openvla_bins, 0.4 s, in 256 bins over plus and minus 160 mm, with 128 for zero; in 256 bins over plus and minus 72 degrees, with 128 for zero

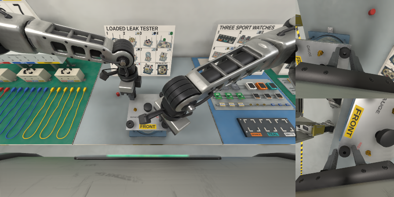R 70 101 389, 0 53 85, -55 -71 44, 40. L -70 -18 462, 0 53 85, 12 -84 52, 28. Base. Head 0 58. Camera 527, 0 -53 -85

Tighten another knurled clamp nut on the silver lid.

128 128 128 128 79 50 92 128 128 128 128 176 206 41 128 128 128 128 128
